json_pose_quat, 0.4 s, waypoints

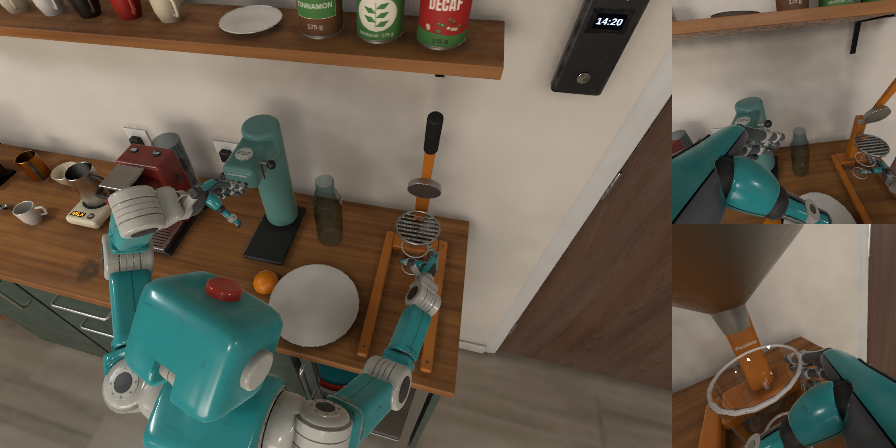R 540 -238 922, 69 62 -37, 67 -74 0, 63, tips 11 -16 78, 15 71 81, 3 71 83, -8 69 80, -18 64 70. L 316 60 1278, 25 -69 -68, -95 -32 -2, 63, tips 10 8 81, 14 -69 82, 3 -70 83, -8 -70 80, -19 -69 68. Camera -54 -240 1749, 60 22 -77, 27 -96 -6
{"right": {"position": [0.540, -0.238, 0.922], "rotation": [0.200, -0.774, -0.297, -0.522], "gripper": 0.063, "thumb": [0.011, -0.016, 0.078], "index": [0.015, 0.071, 0.081], "middle": [0.003, 0.071, 0.083], "ring": [-0.008, 0.069, 0.080], "little": [-0.018, 0.064, 0.070]}, "left": {"position": [0.316, 0.060, 1.278], "rotation": [0.225, 0.743, -0.537, 0.331], "gripper": 0.063, "thumb": [0.010, 0.008, 0.081], "index": [0.014, -0.069, 0.082], "middle": [0.003, -0.070, 0.083], "ring": [-0.008, -0.070, 0.080], "little": [-0.019, -0.069, 0.068]}}

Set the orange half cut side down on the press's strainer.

{"right": {"position": [0.507, -0.259, 0.929], "rotation": [0.202, -0.773, -0.301, -0.521], "thumb": [0.010, -0.018, 0.076], "index": [0.014, 0.080, 0.076], "middle": [0.003, 0.079, 0.078], "ring": [-0.008, 0.079, 0.075], "little": [-0.018, 0.077, 0.062]}, "left": {"rotation": [0.224, 0.742, -0.537, 0.331]}}
